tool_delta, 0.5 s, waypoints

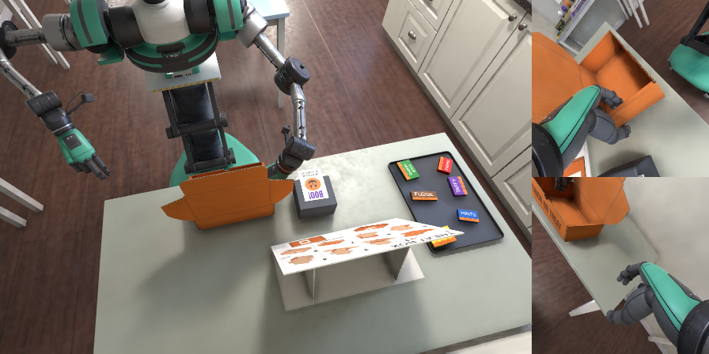R -542 765 511, 1 100 -1, 60 -2 -80, 62, tips 15 8 125, 23 85 126, 6 86 125, -10 40 66, -22 39 60. L -14 873 481, 10 99 -3, 98 -10 20, 32, tips 15 -24 124, 24 -70 126, 6 -70 125, -10 -40 68, -21 -39 59. Base. Camera 927, -3 86 52, 100 4 0

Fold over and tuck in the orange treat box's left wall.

R500500500500500500499t500500500i500500500m500500500r500500500l500501499 L499498471500500500514t500507500i500493500m500493500r500499500l500500499
